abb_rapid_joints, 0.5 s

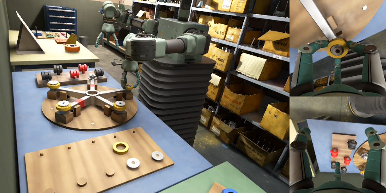R joints 95 73 -77 125 -126 129 114, 364 -360 221, 0 0 -100, 29 96 0, 142, tips 0 -82 147, 71 41 147, -71 41 147. L joints 88 22 -98 129 -129 102 -6, 338 49 92, 0 0 -100, 14 -99 0, 54, tips 0 33 146, 31 -18 146, -31 -18 146. Torso joints 350. Base. Camera 710 1035 523, -40 -81 -42, -91 39 12
T_ROB_R: MoveAbsJ [94.6,72.8,-77.5,124.7,-125.8,129.3,113.8], vmax, fine, tool0;
T_ROB_R: g_MoveTo 142.1;
T_ROB_R: Set_thumb [0.0,-81.8,146.7];
T_ROB_R: Set_index [70.7,40.8,146.7];
T_ROB_R: Set_middle [-70.7,40.8,146.7];
T_ROB_L: MoveAbsJ [88.4,21.6,-97.7,129.3,-128.7,102.0,-5.6], vmax, fine, tool0;
T_ROB_L: g_MoveTo 53.7;
T_ROB_L: Set_thumb [0.0,33.3,146.4];
T_ROB_L: Set_index [30.6,-17.8,146.1];
T_ROB_L: Set_middle [-31.1,-17.8,146.3];
Set_torso [349.9];
Set_base [0.0,0.0,0.0];

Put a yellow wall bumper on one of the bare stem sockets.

T_ROB_L: g_MoveTo 68.7;
T_ROB_L: Set_thumb [0.0,41.8,146.6];
T_ROB_L: Set_index [36.0,-21.4,146.2];
T_ROB_L: Set_middle [-36.6,-21.1,146.5];
Set_base [0.0,0.1,0.0];
